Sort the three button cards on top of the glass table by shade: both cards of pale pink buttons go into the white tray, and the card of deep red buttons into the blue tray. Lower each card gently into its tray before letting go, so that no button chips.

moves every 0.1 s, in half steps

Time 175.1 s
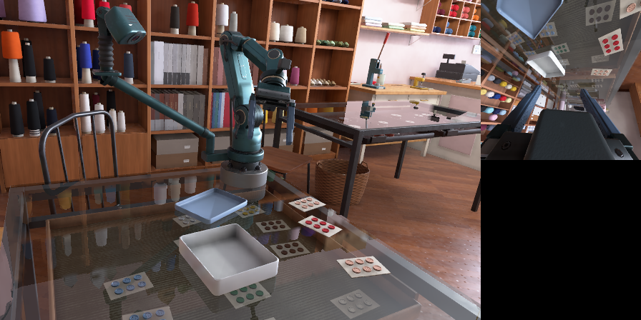C518 R521554454497571429599509505080

hold
R505504503505504495500
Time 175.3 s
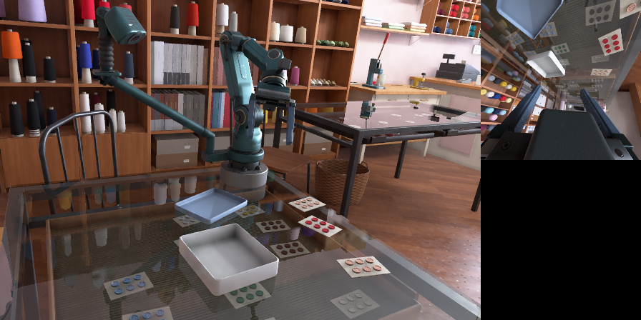C518 R521554454498571430599509505080

R514508509511510487500
R529524520522522479500
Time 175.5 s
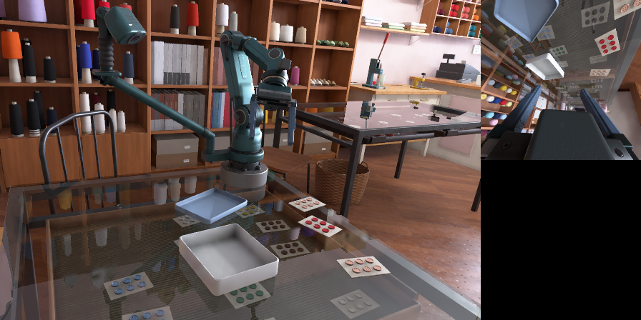C518 R522555455498574432600504502080

R546544532530532470500
R559568544536542469500
